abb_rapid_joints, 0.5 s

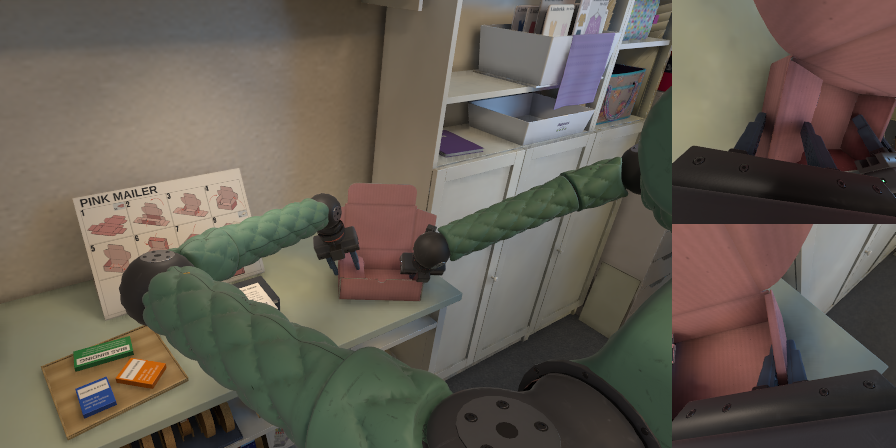R joints 93 41 -119 110 42 -74 111, 810 -213 28, 57 -26 -78, -42 -91 0, 9. L joints 82 27 -94 85 92 -61 33, 874 -27 58, 6 -38 -92, -39 -86 33, 50. Torso joints 642. Base. Camera -66 473 782, 78 -39 -49, -42 -91 4
T_ROB_R: MoveAbsJ [93.2,40.5,-118.7,110.4,41.6,-73.7,111.0], vmax, fine, tool0;
T_ROB_R: g_MoveTo 9.2;
T_ROB_L: MoveAbsJ [81.6,26.8,-94.1,84.6,92.3,-60.6,33.3], vmax, fine, tool0;
T_ROB_L: g_MoveTo 49.6;
Set_torso [641.7];
Set_base [0.0,0.0,0.0];

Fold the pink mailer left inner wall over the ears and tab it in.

T_ROB_R: MoveAbsJ [92.7,40.3,-118.9,110.1,40.9,-73.5,111.6], vmax, fine, tool0;
T_ROB_R: g_MoveTo 7.6;
T_ROB_L: MoveAbsJ [87.2,22.3,-103.1,86.9,77.0,-65.8,44.4], vmax, fine, tool0;
T_ROB_L: g_MoveTo 35.9;
Set_torso [640.9];
Set_base [0.0,-0.1,0.0];
